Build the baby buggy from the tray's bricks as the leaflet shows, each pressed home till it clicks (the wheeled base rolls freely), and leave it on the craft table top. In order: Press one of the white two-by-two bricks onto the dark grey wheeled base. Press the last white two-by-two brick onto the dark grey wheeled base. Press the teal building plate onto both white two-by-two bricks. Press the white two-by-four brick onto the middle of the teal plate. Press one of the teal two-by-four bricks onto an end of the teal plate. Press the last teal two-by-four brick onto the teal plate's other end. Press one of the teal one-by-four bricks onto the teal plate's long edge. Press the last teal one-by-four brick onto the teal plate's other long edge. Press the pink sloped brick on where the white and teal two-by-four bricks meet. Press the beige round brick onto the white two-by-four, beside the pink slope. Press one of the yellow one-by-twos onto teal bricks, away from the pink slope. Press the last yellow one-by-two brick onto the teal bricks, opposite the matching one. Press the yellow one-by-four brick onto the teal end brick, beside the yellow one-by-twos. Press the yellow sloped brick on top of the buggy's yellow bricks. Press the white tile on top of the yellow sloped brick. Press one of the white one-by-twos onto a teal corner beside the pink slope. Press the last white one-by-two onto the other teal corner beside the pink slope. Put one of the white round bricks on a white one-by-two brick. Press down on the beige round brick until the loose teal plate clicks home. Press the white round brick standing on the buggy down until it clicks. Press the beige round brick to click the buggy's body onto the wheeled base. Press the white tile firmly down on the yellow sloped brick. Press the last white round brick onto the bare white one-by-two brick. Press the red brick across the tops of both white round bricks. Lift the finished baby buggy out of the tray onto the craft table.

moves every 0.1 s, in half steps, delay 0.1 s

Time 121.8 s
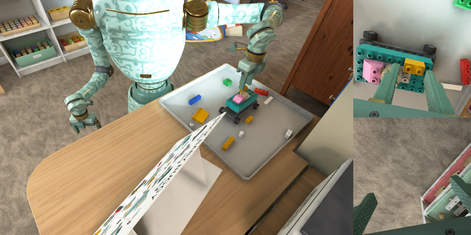C548 R387725425500600501600500498110e403674495 L571638416500600500576500565037e601593481

L524504391500494500500
L520544413498494499500
L513576445498494499500
L506584474
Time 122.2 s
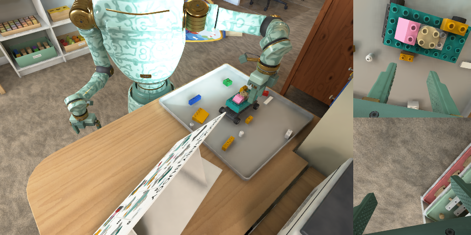C548 R387725425500600501600500498110e403674495 L575640396499600501573500568046e598599463

L501574492
L500554500
L501536503
L501518503
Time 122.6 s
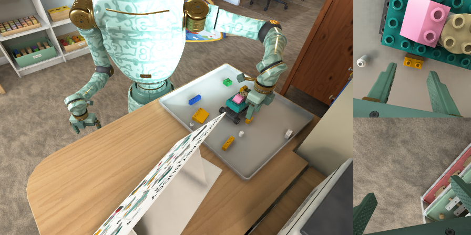C548 R387725425500600501600500498110e403674495 L576655392499600500572500569046e597603461

hold
L500500500
hold
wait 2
L500512500
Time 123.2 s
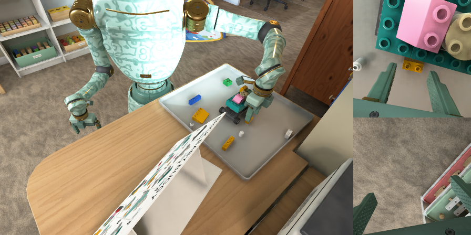C548 R387725425500600501600500498110e403674495 L576657392500600500572500569046e597604462

L500526500500502500500
L500530500
L502524501
L502514501
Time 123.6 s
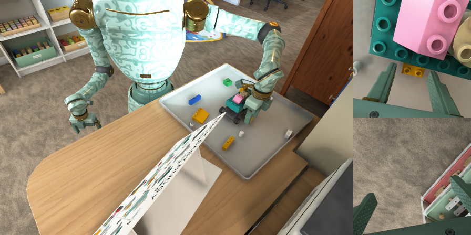C548 R387725425500600501600500498110e403674495 L576662392500600500573500568046e597605462

L499506502
hold
hold
L500498500500500500473
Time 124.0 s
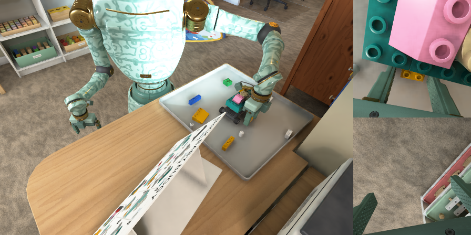C548 R387725425500600501600500498110e403674495 L576664392500600500573500568046e597605462

hold
hold
hold
L499496502
L499480502
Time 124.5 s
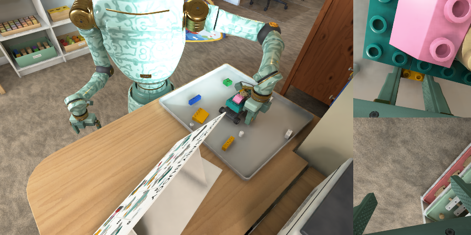C548 R387725425500600501600500498110e403674495 L576664392500600500573500568030e597605462

L500456500
L500424500
L500400504
L504396526501504498500
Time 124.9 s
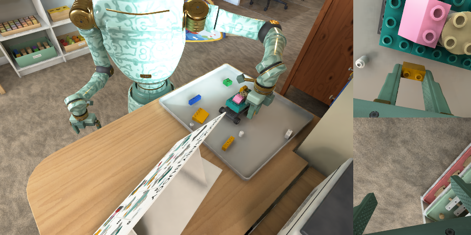C548 R387725425500600501600500498110e403674495 L576652392500600499573501568030e597603462

L508408549501506498500
L511438566501508498500
L512472568502506501500
L510498554
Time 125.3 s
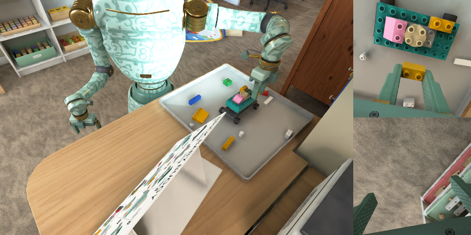C548 R387725425500600501600500498110e403674495 L578636404501600499576500565030e600596472

L505508535
L501508518
hold
hold
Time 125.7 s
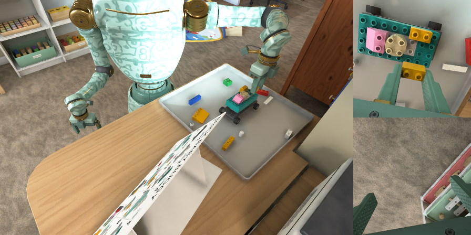C548 R387725425500600501600500498110e403674495 L579637409500600500576500565030e601594477

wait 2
L501512498500502500500
L502524496
L501528498
L500524500
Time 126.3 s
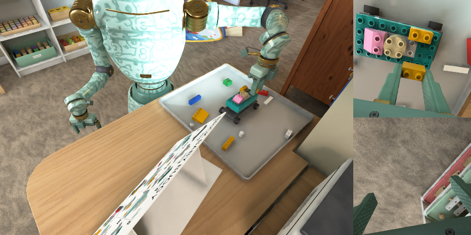C548 R387725425500600501600500498110e403674495 L579640408500600500577500564030e601594477

L502516501
L500508500
L497504503
L495502507
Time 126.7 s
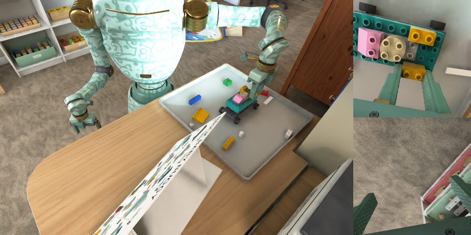C548 R387725425500600501600500498110e403674495 L579643408500600500577500564030e601594477

L498506506
L499508502
L499510502
L500510500
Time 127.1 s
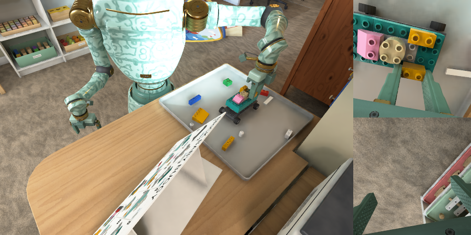C548 R387725425500600501600500498110e403674495 L579644408500600499577500564030e601594478

hold
hold
hold
L499502502
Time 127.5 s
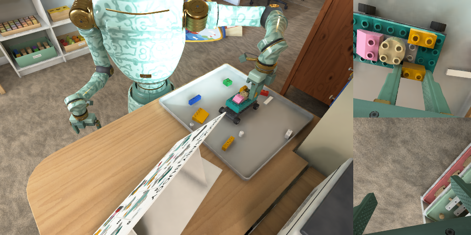C548 R387725425500600501600500498110e403674495 L579644408500600499577500564030e601594478

L502498501501500498510
L502496501501500498507
hold
hold
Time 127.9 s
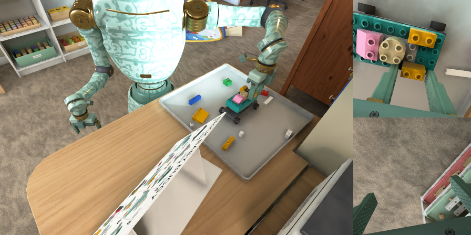C548 R387725425500600501600500498110e403674495 L579644408501600500577500564040e601594477

L499496502
L497478501
L495458496500502500500
L481450473500516500500
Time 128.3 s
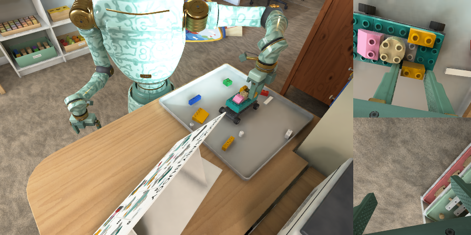C548 R387725425500600501600500498110e403674495 L579642408501600500577499564037e601594477

L464454446500532500493
L451474427502552501500e480526403
L447496419500568500500
L447516419498576499500
